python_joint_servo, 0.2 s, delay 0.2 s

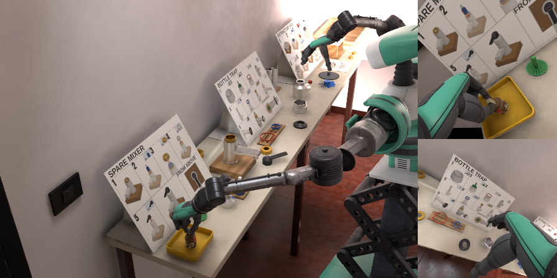R joints 128 44 -80 118 88 -97 74, 423 -84 324, 0 0 -100, 100 0 0, 96, tips 15 -12 123, 21 106 124, 4 106 125, -13 107 122, -28 104 102. L joints 127 89 -127 44 121 -55 -45, 394 773 70, 0 1 -100, -98 -18 0, 0, tips 15 -36 124, 16 -57 125, 7 -45 62, -10 -42 56, -22 -42 51. Torso joints 233. Camera -382 1601 1071, 55 -66 -51, -78 -62 -3
right.servo_j([2.232, 0.766, -1.391, 2.061, 1.537, -1.697, 1.286])
right.gripper.move(0.096)
right.move_thumb(0.015, -0.012, 0.123)
right.move_index(0.021, 0.106, 0.124)
right.move_middle(0.004, 0.106, 0.125)
right.move_ring(-0.013, 0.107, 0.122)
right.move_little(-0.028, 0.104, 0.102)
left.servo_j([2.210, 1.561, -2.210, 0.768, 2.105, -0.968, -0.778])
left.gripper.move(0.000)
left.move_thumb(0.015, -0.036, 0.124)
left.move_index(0.016, -0.057, 0.125)
left.move_middle(0.007, -0.045, 0.062)
left.move_ring(-0.010, -0.042, 0.056)
left.move_little(-0.022, -0.042, 0.051)
torso.move(0.233)

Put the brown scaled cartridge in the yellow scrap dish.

left.servo_j([2.210, 1.566, -2.209, 0.774, 2.102, -0.966, -0.777])
left.gripper.move(0.005)
left.move_thumb(0.015, -0.032, 0.124)
left.move_index(0.015, -0.060, 0.125)
left.move_ring(-0.011, -0.042, 0.057)
left.move_little(-0.021, -0.041, 0.051)
